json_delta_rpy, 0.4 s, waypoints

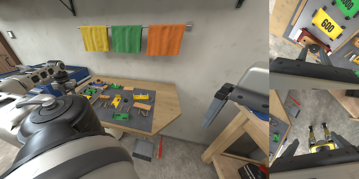R 278 29 281, 0 0 -100, 0 -100 0, 110. L 8 694 74, 0 0 -100, 91 -42 0, 38. Base. Head 56 32. Camera 90 74 434, 47 70 -54, 83 -56 0

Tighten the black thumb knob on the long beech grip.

{"right": {"position": {"x": -0.3, "y": 0.0, "z": 1.1}}, "left": {"position": {"x": 0.6, "y": 0.2, "z": 0.4}, "rotation": {"roll": 0.1, "pitch": 0.0, "yaw": 51.9}}, "head": {"pan": -0.3, "tilt": 0.1}}
